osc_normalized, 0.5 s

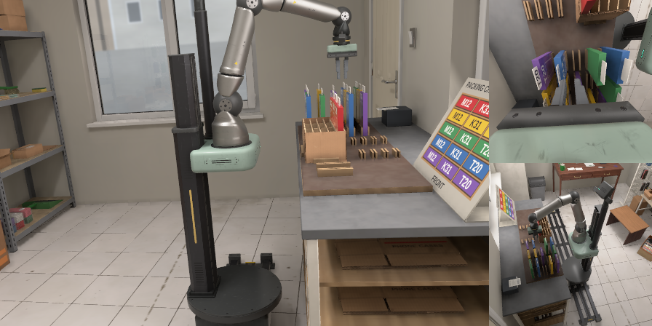R 490 110 1118, 0 0 -100, -100 -1 0, 16. Base. Camera 317 -1680 1251, -13 96 -25, 99 12 -7

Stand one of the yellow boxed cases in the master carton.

[0.152, 0.552, -0.091, 0.000, 0.000, 0.000, 0.71, 0.000, 0.000, 0.000]
